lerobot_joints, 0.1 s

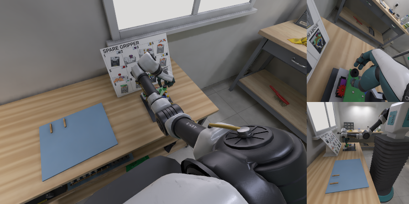R joints 38 8 58 -30 -104 99, 513 -404 892, 0 1 -100, -33 -94 -1, 32, tips 16 23 124, 24 71 126, 6 70 125, -10 40 60, -22 39 55. Torso joints 400. Base. Head -31 53. Camera 61 -42 1493, 51 -31 -80, -52 -85 0
{"j1.pos": 38.1, "j2.pos": 7.6, "j3.pos": 58.5, "j4.pos": -30.4, "j5.pos": -104.3, "j6.pos": 98.8, "grip.pos": 34, "thumb_x.pos": 15.8, "thumb_y.pos": 23.1, "thumb_z.pos": 124.3, "index_x.pos": 24.0, "index_y.pos": 70.6, "index_z.pos": 125.7, "middle_x.pos": 6.0, "middle_y.pos": 70.2, "middle_z.pos": 125.1, "ring_x.pos": -10.1, "ring_y.pos": 40.5, "ring_z.pos": 60.2, "little_x.pos": -21.6, "little_y.pos": 39.0, "little_z.pos": 54.5, "t1.pos": 399.8, "forward.pos": 0.0, "left.pos": 0.0, "turn_left.pos": 0.0, "pan.pos": -31.4, "tilt.pos": 52.8}

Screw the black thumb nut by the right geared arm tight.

{"j1.pos": 27.6, "j2.pos": 9.5, "j3.pos": 75.9, "j4.pos": -27.4, "j5.pos": -93.1, "j6.pos": 72.8, "grip.pos": 33, "thumb_x.pos": 15.3, "thumb_y.pos": 23.7, "thumb_z.pos": 124.3, "index_x.pos": 23.8, "index_y.pos": 70.2, "index_z.pos": 125.7, "middle_x.pos": 6.0, "middle_y.pos": 70.1, "middle_z.pos": 125.1, "ring_x.pos": -10.1, "ring_y.pos": 40.6, "ring_z.pos": 64.3, "little_x.pos": -21.1, "little_y.pos": 39.5, "little_z.pos": 57.3, "t1.pos": 399.8, "forward.pos": 0.0, "left.pos": 0.0, "turn_left.pos": 0.0, "pan.pos": -31.3, "tilt.pos": 52.8}
